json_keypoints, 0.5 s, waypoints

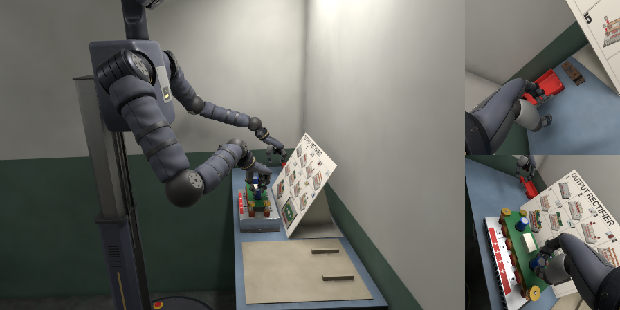R 423 18 974, 3 1 -100, 74 67 3, 17, tips 15 30 124, 24 62 125, 6 62 125, -10 43 56, -22 41 51. L 540 447 930, 0 1 -100, -100 -3 0, 32, tips 15 -23 124, 24 -70 125, 6 -70 125, -10 -41 66, -21 -39 59. Base. Camera 369 -1039 1475, -3 95 -32, 100 2 -4
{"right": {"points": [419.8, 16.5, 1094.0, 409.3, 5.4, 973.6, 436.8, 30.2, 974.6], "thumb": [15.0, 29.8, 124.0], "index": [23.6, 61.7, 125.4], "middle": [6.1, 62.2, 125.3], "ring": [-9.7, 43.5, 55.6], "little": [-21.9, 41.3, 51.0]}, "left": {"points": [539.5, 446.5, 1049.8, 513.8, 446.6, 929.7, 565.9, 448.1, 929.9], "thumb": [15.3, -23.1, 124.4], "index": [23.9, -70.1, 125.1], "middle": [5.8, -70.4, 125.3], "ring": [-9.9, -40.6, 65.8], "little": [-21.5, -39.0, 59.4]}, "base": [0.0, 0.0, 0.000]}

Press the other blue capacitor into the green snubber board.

{"right": {"points": [420.1, 16.5, 1104.9, 404.5, 0.7, 984.2, 442.7, 35.2, 985.7], "thumb": [14.8, 21.8, 124.2], "index": [23.7, 70.6, 125.4], "middle": [6.2, 70.3, 125.3], "ring": [-9.7, 41.5, 59.6], "little": [-21.9, 41.3, 54.0]}, "left": {"points": [539.2, 446.7, 1049.6, 513.5, 446.7, 929.6, 565.6, 448.3, 929.7], "thumb": [15.7, -23.2, 124.4], "index": [23.8, -71.0, 125.1], "middle": [5.8, -70.3, 125.4], "ring": [-9.9, -40.6, 65.7], "little": [-20.8, -38.9, 59.1]}}
